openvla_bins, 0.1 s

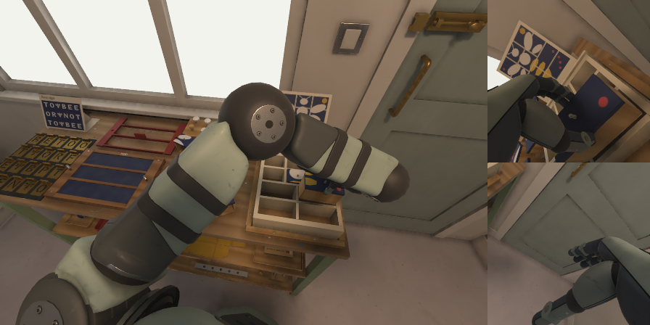R 485 163 345, 0 66 75, 44 -68 59, 81, tips 13 -10 103, 18 89 104, 3 90 105, -11 90 102. L 234 56 590, -8 60 80, -17 78 -60, 49, tips 13 -9 105, 20 -70 106, 5 -71 106, -9 -36 47. Base. Head 26 49. Camera 629, 0 -66 -75

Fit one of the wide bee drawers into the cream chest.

128 128 128 128 128 128 255 128 128 128 128 128 128 128 128 128 128 128 128 128 128 128 128 128 128 108 128 128 128 128 128 128 128 128 128 128 128 128 128 128 128 128 128
